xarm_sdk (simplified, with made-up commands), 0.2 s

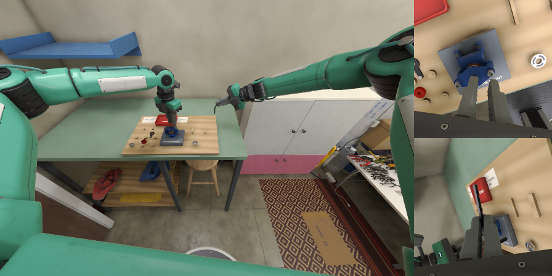R 761 20 177, 21 84 -50, -11 -48 -87, 4. L 645 234 130, 0 0 -100, -42 -91 0, 14. Camera 138 10 535, 71 8 -70, 11 -99 0
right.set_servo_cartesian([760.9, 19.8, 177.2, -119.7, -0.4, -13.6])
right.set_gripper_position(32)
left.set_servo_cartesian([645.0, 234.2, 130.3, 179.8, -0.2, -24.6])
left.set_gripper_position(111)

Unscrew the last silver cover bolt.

right.set_servo_cartesian([760.9, 19.9, 177.5, -119.7, -0.4, -13.6])
right.set_gripper_position(0)
left.set_servo_cartesian([644.6, 241.1, 130.6, 180.0, 0.0, -53.1])
